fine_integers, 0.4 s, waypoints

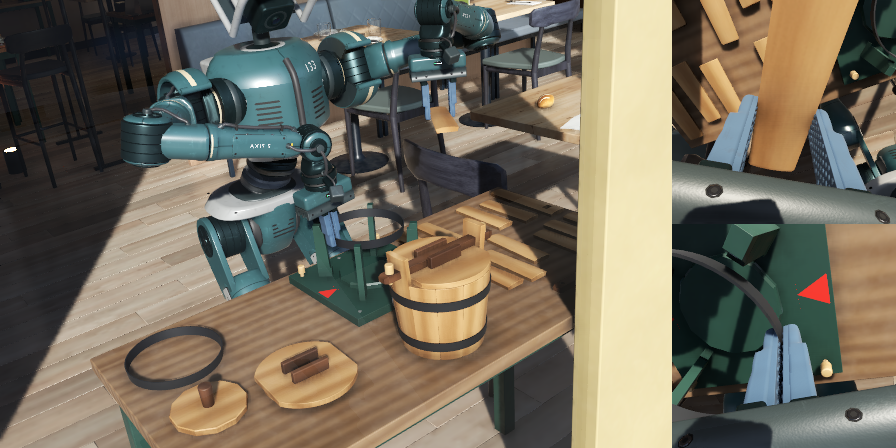R 382 -100 131, 0 10 -99, 0 -99 -10, 2. L 390 194 321, 0 1 -100, -57 -82 0, 40. Base. Camera 1504 -810 756, -77 49 -41, 58 81 -11
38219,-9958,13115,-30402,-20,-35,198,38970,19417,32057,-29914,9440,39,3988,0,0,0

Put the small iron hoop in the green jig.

38145,-10033,9514,-30363,-27,-38,34,38950,19439,32035,-29924,9411,27,127,-8,6,-1
